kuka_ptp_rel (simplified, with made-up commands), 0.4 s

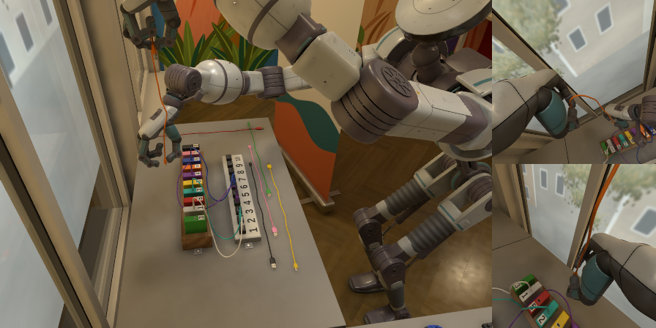R joints 103 20 -53 77 64 -69 27, 918 53 206, -8 32 -94, 92 40 6, 9, tips 24 37 133, 26 80 136, 8 54 93. L joints 144 25 -73 66 74 -94 38, 890 111 568, 0 0 -100, -100 1 0, 0, tips 24 -46 133, 28 -68 136, 9 -56 79. Torso joints 371. Base. Camera 811 942 880, -12 -78 -61, -99 15 0

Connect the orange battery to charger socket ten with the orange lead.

R: PTP_REL {A1 0.00, A2 0.01, A3 0.00, A4 0.05, A5 -0.02, A6 -0.02, A7 0.04}
R: GRIP(4.7)
R: SET_thumb({thumb_x -0.1, thumb_y 3.9, thumb_z 0.0})
R: SET_index({index_x 0.2, index_y -5.7, index_z -0.8})
L: PTP_REL {A1 0.01, A2 0.04, A3 0.01, A4 0.06, A5 0.01, A6 -0.02, A7 0.02}
L: GRIP(0.6)
